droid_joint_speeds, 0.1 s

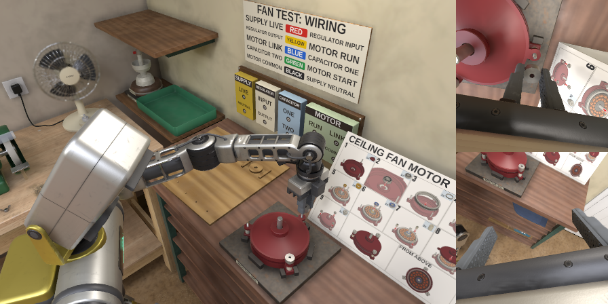R joints 102 114 -50 144 -52 69 -26, 269 -260 263, 66 46 -59, 74 -52 42, 110. L joints 98 6 -84 38 -90 100 147, 594 95 119, 0 0 -100, 91 41 0, 23. Torso joints 359. Base. Camera 267 -515 831, 15 78 -60, 97 -24 -7

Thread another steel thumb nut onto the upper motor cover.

[0.00, 0.00, 0.00, 0.00, 0.00, 0.00, 0.00, 0.00, 0.00, 0.00, 0.00, 0.00, 0.00, 0.00, 0.00, 1.00, 0.000, 0.000, 0.000, 0.00]
